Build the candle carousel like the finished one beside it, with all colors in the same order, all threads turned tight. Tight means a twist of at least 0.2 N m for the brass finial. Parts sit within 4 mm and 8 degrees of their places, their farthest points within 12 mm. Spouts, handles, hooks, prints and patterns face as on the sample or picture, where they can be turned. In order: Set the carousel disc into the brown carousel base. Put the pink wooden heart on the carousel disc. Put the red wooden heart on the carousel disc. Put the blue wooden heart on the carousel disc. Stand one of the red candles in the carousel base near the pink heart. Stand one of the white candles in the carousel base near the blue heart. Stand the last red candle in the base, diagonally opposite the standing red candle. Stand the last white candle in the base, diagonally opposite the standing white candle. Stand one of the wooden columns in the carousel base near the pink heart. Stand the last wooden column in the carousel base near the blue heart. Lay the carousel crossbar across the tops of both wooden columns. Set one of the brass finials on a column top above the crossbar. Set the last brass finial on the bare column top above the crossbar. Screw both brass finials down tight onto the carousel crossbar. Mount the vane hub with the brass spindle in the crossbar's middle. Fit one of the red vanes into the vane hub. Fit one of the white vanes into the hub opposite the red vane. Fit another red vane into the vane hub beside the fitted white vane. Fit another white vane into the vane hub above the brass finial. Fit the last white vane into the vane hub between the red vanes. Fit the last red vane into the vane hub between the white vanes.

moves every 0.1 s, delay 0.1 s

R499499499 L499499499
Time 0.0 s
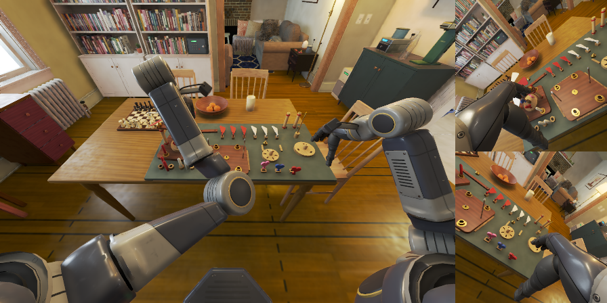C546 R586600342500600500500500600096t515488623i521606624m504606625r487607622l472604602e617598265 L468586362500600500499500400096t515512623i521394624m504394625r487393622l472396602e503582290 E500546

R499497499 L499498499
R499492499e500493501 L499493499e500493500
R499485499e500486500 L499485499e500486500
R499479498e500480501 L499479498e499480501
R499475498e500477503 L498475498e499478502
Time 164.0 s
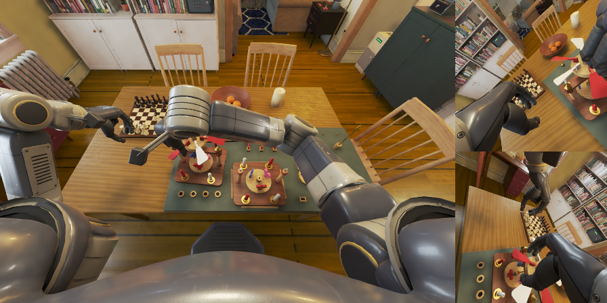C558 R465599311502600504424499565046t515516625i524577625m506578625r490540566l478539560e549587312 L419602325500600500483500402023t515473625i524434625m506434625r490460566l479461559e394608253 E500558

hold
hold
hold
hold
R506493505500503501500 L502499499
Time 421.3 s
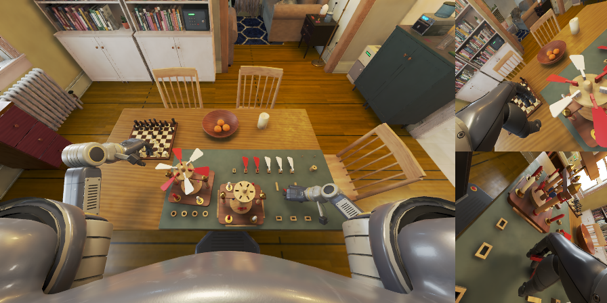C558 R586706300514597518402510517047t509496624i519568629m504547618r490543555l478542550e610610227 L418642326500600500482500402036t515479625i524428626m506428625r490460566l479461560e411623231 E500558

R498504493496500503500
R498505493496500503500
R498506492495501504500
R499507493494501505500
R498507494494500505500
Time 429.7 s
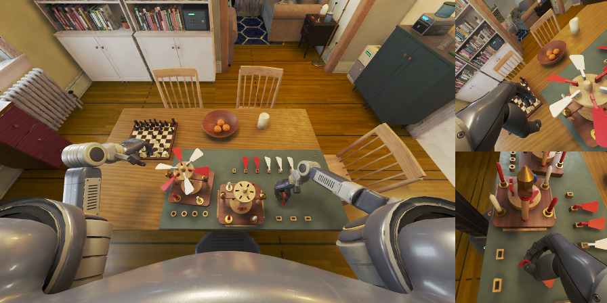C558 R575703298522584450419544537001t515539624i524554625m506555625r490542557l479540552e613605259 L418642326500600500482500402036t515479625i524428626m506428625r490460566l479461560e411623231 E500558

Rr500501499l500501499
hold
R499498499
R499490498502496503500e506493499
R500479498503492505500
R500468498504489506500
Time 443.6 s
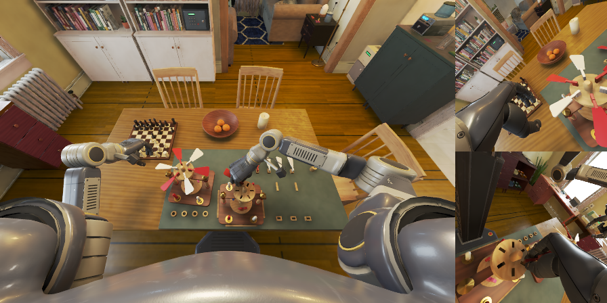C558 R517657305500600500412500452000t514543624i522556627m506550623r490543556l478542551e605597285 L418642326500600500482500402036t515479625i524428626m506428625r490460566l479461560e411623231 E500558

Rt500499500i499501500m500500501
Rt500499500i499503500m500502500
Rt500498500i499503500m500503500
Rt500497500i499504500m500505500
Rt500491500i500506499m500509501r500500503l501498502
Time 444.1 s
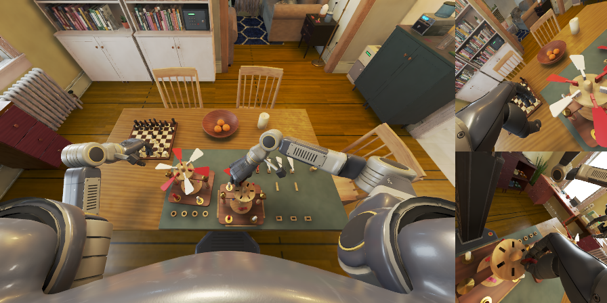C558 R517657305500600500412500452002t514539625i521560627m506552624r490543556l478542551e605597285 L418642326500600500482500402036t515479625i524428626m506428625r490460566l479461560e411623231 E500558

Rt501493500i501503499m501508501r500499504l500499502
Ri502501499m501506501r500498507l500498505
Rr499499504l500499504
Ri501499500r499501503
Ri501499500r500500502l500500502
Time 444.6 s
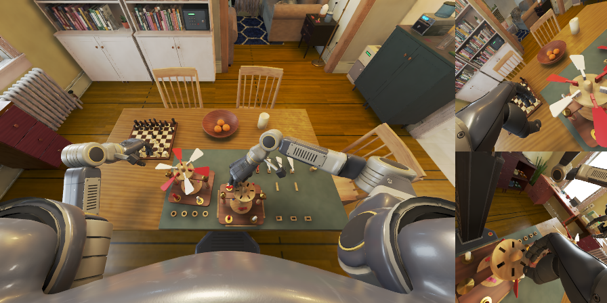C558 R517657305500600500412500452015t515532625i523563626m506562625r490541563l478540556e605597285 L418642326500600500482500402036t515479625i524428626m506428625r490460566l479461560e411623231 E500558

Rr500500502
R500498499l500500502
R500496499r500499501
R500492499r500499501l501500501
R501489499r500499501e502493503
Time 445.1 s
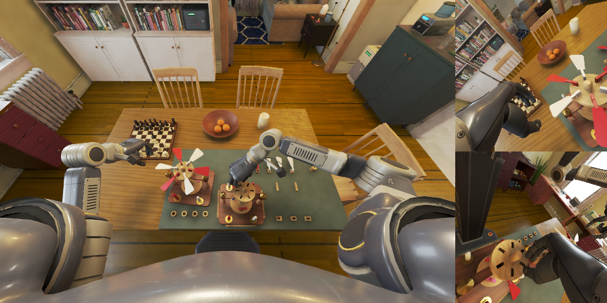C558 R517656305500600500412500452015t515532625i524562626m507562625r490541565l478540559e605597285 L418642326500600500482500402036t515479625i524428626m506428625r490460566l479461560e411623231 E500558

R501486499e502491504
R500486499
R500491498
hold
hold
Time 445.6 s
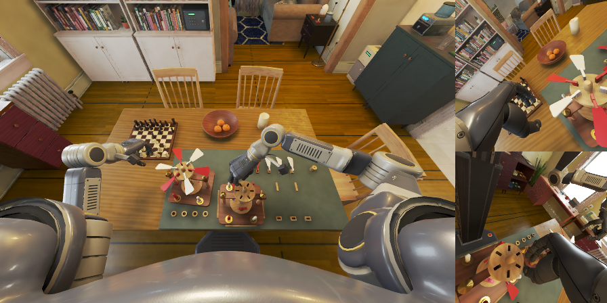C558 R517650304500600500412500452015t515532625i524562626m507562625r490540566l479539559e606594286 L418642326500600500482500402036t515479625i524428626m506428625r490460566l479461560e412623230 E500558

hold
R501499500t500492500i500507500m500508501
R501498501499500500500m500508501
R501497503494499502500m500505500
R501497505489497504500
R501498507485496505500
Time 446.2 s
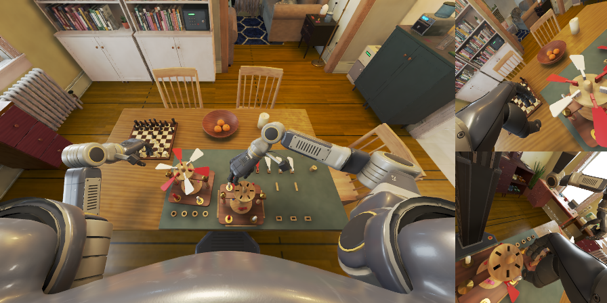C558 R517649306498600494413495451029t515525625i524569626m507569626r490540566l479539559e606594287 L418642326500600500482500402036t515479625i524428626m506428625r490460566l479461560e411623231 E500558

R501499508484496506500
R501501506487497505500
R500502503491498503500
R500502500
R501502499
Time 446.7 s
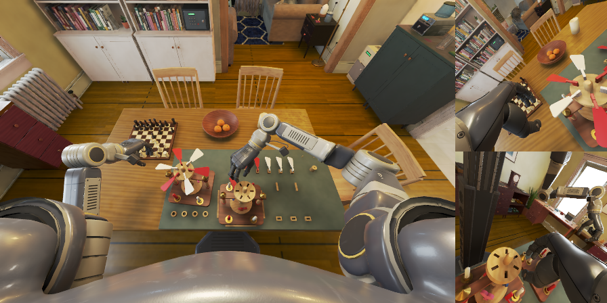C558 R517649308491595471417476449030t515524625i524569626m507569625r490540566l479539559e599598290 L418642325500600500482500402036t515479625i524428626m506428625r490460566l479461560e412623230 E500558

hold
hold
hold
R502503500t500507500i500494500m500495500
R504507500e499499502
R504513499t500506500i500493500m500495500
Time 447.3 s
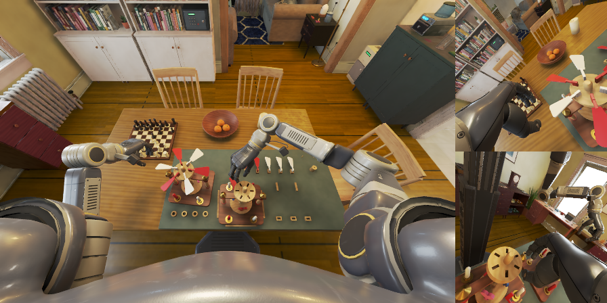C558 R517650308491595471417477449027t515526625i524567626m507568625r490540566l479539559e599599290 L418642326500600500482500402036t515479625i524428626m506428625r490460566l479461560e412623230 E500558

R503516499500499500500t500506500i500493500m500494500
R501513499t500505500i500493500m500495500
R500507499t500505500i500493500m500494500
R500503499t500506500i500493500m500494500
Rt500506499i500494499m500494499
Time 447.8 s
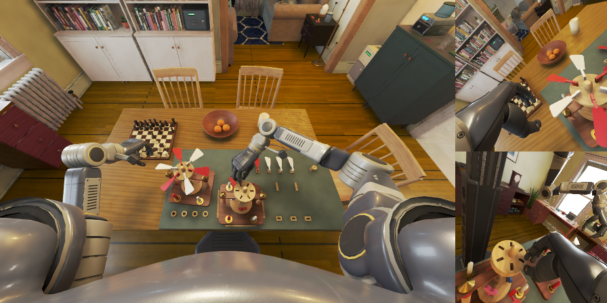C558 R518657308492595470417477449007t515535625i524556626m507559626r490540566l479539559e597600290 L418642325500600500482500402036t515479625i524428626m506428625r490460566l479461560e411623230 E500558

Rt500506500m500494500
Rt500504499i499497499m500498499
Rt501509497i498495498m499496498r500500498l500500499
Rt501515494i498492497m499494496r500500497l500500497
Rt501506498i499496499m500497499r500500497l501500497
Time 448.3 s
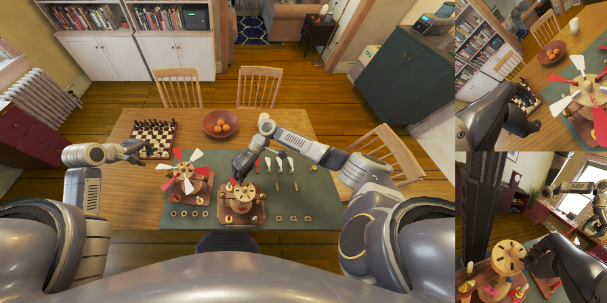C558 R518657308492595470417477449000t515543624i524550625m506552625r490540565l479540558e597600290 L418642325500600500482500402036t515479625i524428626m506428625r490460566l479461560e411623230 E500558

Rt501502499i499498499m500499500r500500497
Ri499498499r500500497l500500498
Rr500501498l500501498
R500497499
R500495499
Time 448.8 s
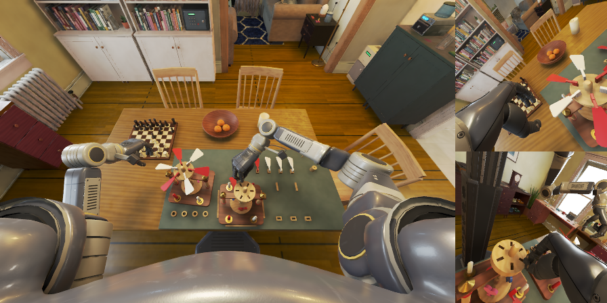C558 R518657308492595470417477449000t514541624i523548625m506551625r490540560l479540554e597600290 L418642325500600500482500402036t515479625i524428626m506428625r490460566l479461560e412623230 E500558

R501492498t501504499i500501500r500501500
R501491498
R501494499l500500501
hold
R500499499i501501500
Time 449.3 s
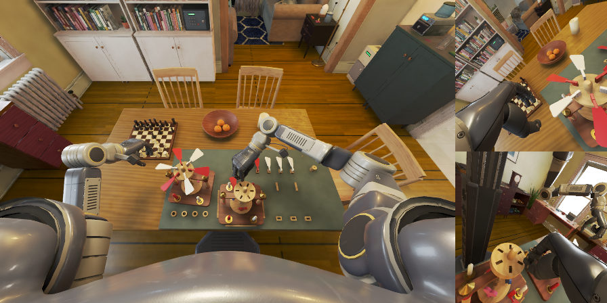C558 R518654308492595470417477449000t514540624i523548625m506551625r490541561l478541555e598599290 L418642326500600500482500402036t515479625i524428626m506428625r490460566l479461560e412623230 E500558

hold
R500499500i501504501
R500496502t500496500i502509502m501507501r500500501l501499501
R499492504501501499500t500483500i503521502m501516501r500499503l501499503
R498488507503505498500t500476500i501529500m500520500r500498504l500498503e505490503
R497485511506510497500t500478500i500521500m500521500
R496486517509513495500i498513499r500500502l500500502
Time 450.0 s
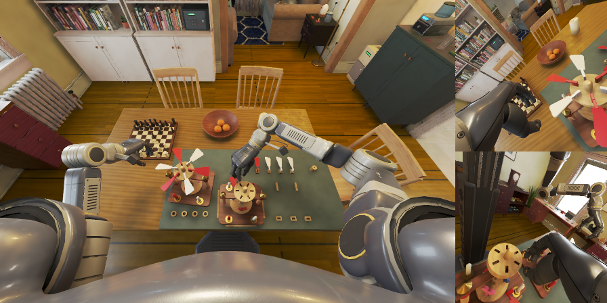C558 R517651311492596473416479451025t514526625i526566627m507566625r490540564l479539558e599597291 L418642325500600500482500402036t515479625i524428626m506428625r490460566l479461560e412623230 E500558

R494489522510513495500i499505499m500507500
R493493525510514495500t501499500r500501501
R493496524510514495500e501490506
R494498520510513496500e502489505
R496499515509512496500
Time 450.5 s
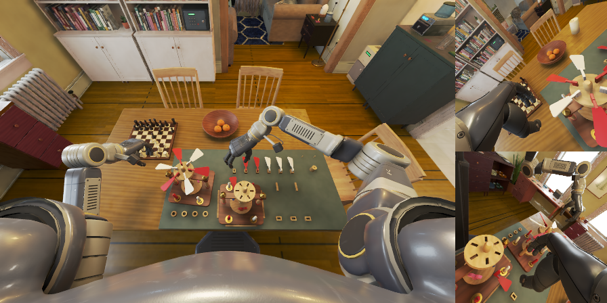C558 R514646324497600491404495471051t515514624i524580626m507579625r490540566l479539560e601592293 L418642326500600500482500402036t515479625i524428626m506428625r490460566l479461560e411623230 E500558

R497499510
R498499506502502499500
R500499503
R501500501
hold
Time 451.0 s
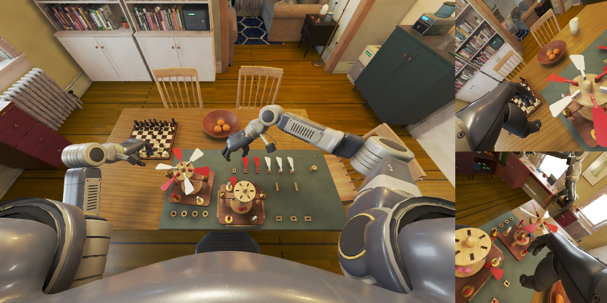C558 R513646330501600500402501482051t515514624i524580626m507579625r490540566l479539560e601589295 L418642325500600500482500402036t515479625i524428626m506428625r490460566l479461560e412623230 E500558

hold
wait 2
Rt500499500i499501500m500499500
Rt500494501i498508501m499491497
Rt500485501i495516501m498474481
Rt500478499i495518499m499468462
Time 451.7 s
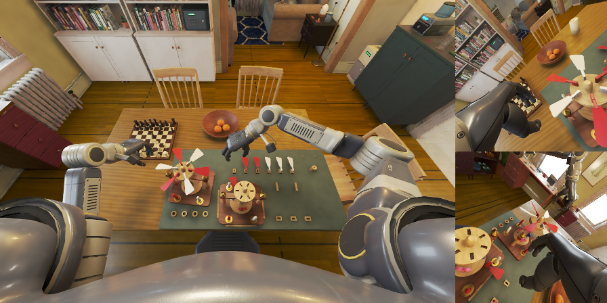C558 R513646330501600500402500482054t515510625i523585626m506572623r490540566l479539560e601589294 L418642325500600500482500402036t515479625i524428626m506428625r490460566l479461560e412623230 E500558

Rt500481498i494517497m501478458
Rm501493475
Rm501498491
Rm500499495
hold
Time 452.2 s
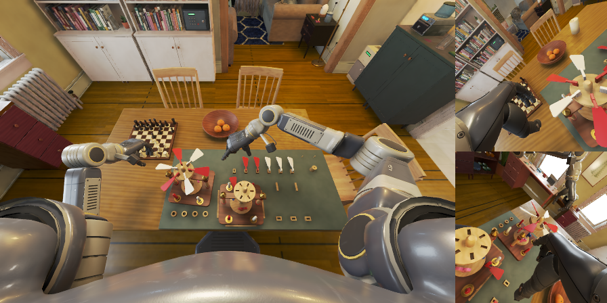C558 R513646330501600500402500482072t515488623i516606624m506544578r490540566l479539560e601589294 L418642325500600500482500402036t515479625i524428626m506428625r490460566l479461560e412623230 E500558

R500502499t500512502i499492502m500500497
R500506498500500501500t500516502i499488502
R500512498t500514501i500488501
R501517498t500509500i500489500
R500522498t500509499i500489499
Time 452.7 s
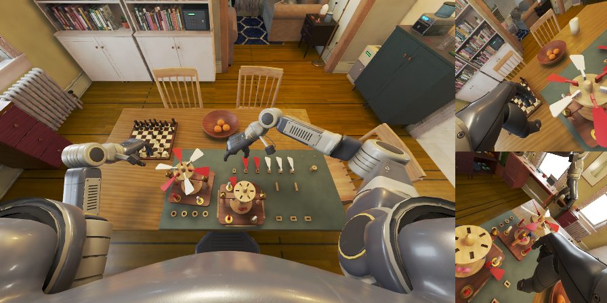C558 R513650330500600500402500482049t515504625i515592626m506543574r490540566l479539560e601591294 L418642325500600500482500402036t515479625i524428626m506428625r490460566l479461560e412623230 E500558

R500526498t500504500i500490500e495511497
R500529498t500504500i500495500e494512497
R500532498i500498500e493514496
R499534498t500507500i500494500m500500498r500500499l500500499e491516496
R499535498t500498500i500499500m501500500r499500500l501500500e490516496
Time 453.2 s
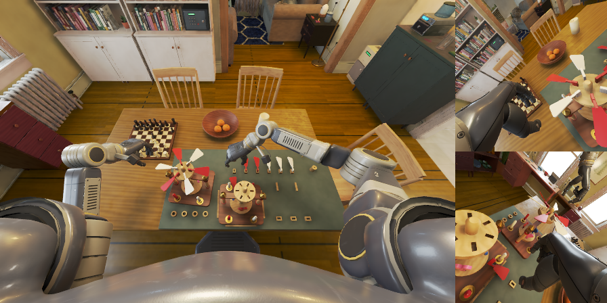C558 R512665329500600500402500482036t515511625i515581625m506543574r490540566l479539560e598598292 L418642325500600500482500402036t515479625i524428626m506428625r490460566l479461560e412623230 E500558

R500536498t500505499i500493499m500500499l500500499e489516495
R500536498t500500499i500502500m500500501r500500501l500500501e487516495
R500536498e486516495
R500535499t500498500e486515496
R499533498e485514497
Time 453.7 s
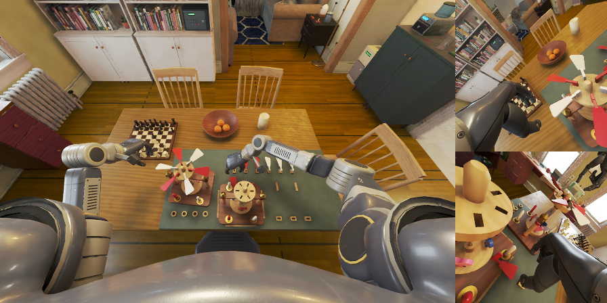C558 R512686329500600499402500482033t515514624i515580625m506543574r490540566l478539560e591607289 L418642325500600500482500402036t515479625i524428626m506428625r490460566l479461560e412623230 E500558

R499530498e486512497
R500526498e486510497
R500523499e487509498
R500519499e489507499
R500513499
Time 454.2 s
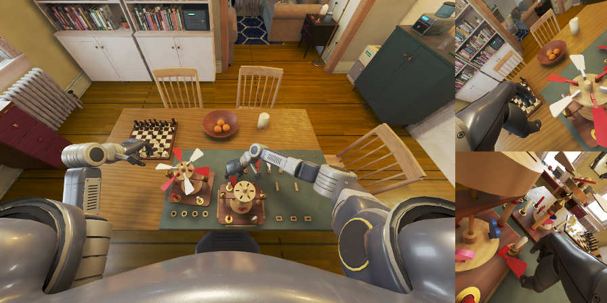C558 R512701328500600500402500482034t515513624i515580625m506543574r490540566l479539560e584613287 L418642325500600500482500402036t515479625i524428626m506428625r490460566l479461560e412623230 E500558

R500507499
R501503499
hold
hold
R501508499500501500500
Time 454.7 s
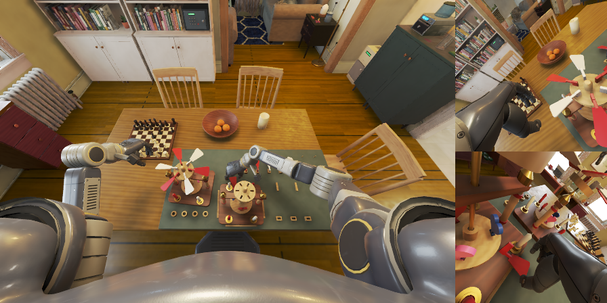C558 R512704328500600500402500482034t515513624i515580625m506543574r490540566l479539560e581614287 L418642325500600500482500402036t515479625i524428626m506428625r490460566l479461560e411623230 E500558

R501516500
R500517500
R500513500
R500509499
R501506499
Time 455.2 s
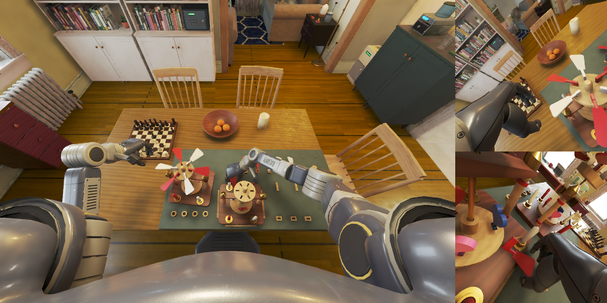C558 R512711329500600499402500483034t515513624i515580625m506543574r490540566l479539560e576617287 L418642325500600500482500402036t515479625i524428626m506428625r490460566l479461560e412623230 E500558

hold
hold
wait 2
Rt500505500i500496500
Rt500506500i500495500
R500499499i500495500
